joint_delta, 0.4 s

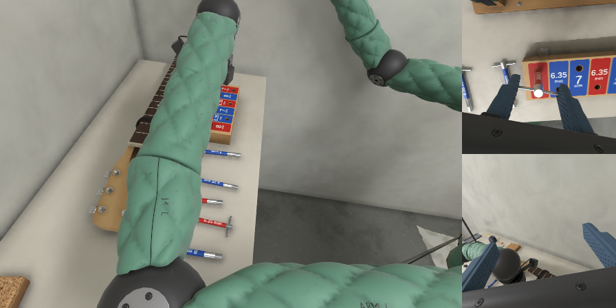R joints 76 2 -31 77 -85 62 -28, 879 210 460, 5 100 -7, 100 -6 -1, 110. L joints 84 58 -71 105 87 -103 -106, 767 360 117, 5 3 -100, 47 -88 0, 49. Torso joints 482. Camera 323 673 527, 50 -45 -74, -61 -79 8

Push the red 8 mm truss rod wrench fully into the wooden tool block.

L502499501499502497500490
